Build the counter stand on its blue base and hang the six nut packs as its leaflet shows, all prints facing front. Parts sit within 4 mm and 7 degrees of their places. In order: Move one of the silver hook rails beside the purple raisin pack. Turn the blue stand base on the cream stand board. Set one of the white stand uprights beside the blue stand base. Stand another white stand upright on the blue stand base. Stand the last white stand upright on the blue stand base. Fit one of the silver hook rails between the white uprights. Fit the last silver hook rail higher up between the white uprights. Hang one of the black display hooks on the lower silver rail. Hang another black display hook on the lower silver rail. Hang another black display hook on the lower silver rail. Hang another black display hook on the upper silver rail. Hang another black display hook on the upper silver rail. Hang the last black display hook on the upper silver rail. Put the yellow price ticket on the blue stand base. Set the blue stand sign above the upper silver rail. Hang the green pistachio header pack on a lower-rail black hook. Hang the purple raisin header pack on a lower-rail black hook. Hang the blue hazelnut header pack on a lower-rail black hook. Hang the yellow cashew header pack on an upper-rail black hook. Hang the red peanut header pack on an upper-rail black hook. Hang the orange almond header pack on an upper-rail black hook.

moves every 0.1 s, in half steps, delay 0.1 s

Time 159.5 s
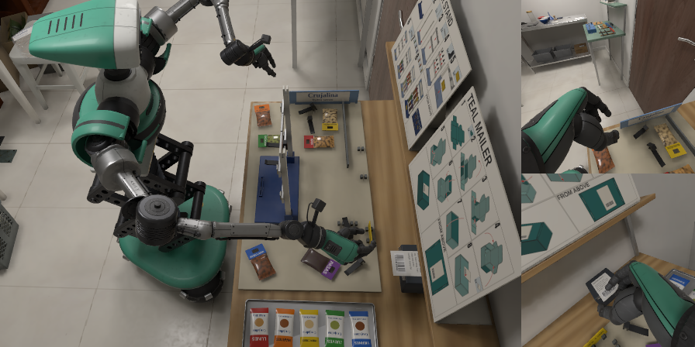C555 R553773382570552549557500418015t515526624i515568625m507543574r490540566l478539560e424727377 L494758537551586498499498400016t515475625i515431626m506457574r490460566l479461559e442713591

hold
hold
hold
hold
hold
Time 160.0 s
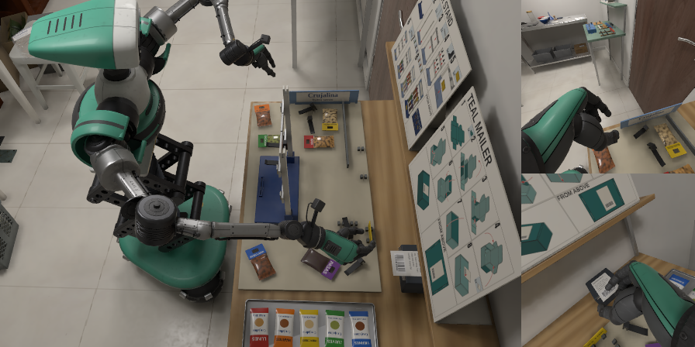C555 R553773382570552549557500418015t515526624i515568625m507543574r490540566l478539560e424727376 L494758537551586498499499400016t515475625i515431626m506457574r490460566l479461559e442713591

hold
R493524494501498502500t500499500i500501500
R485548487501496506500
R480566478497498508500
R477570477492500506500
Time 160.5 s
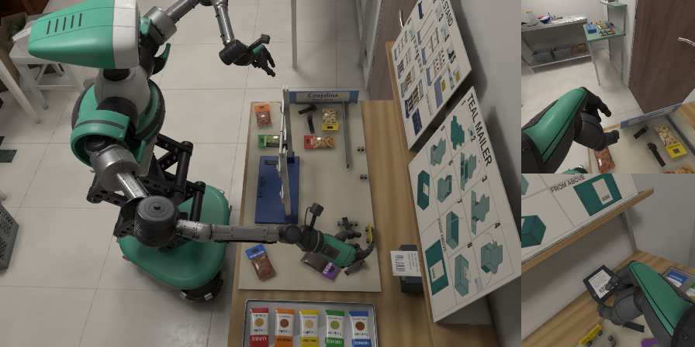C555 R550782379568555549558502419016t515525624i515569625m507543574r490540566l478539560e423730376 L494758537551586498499498400016t515475625i515431626m506457574r490460566l479461559e442713591

R479572487491502508500
R489564500492502508500
R502554510496502506500
R509546511
R508526508498500501500
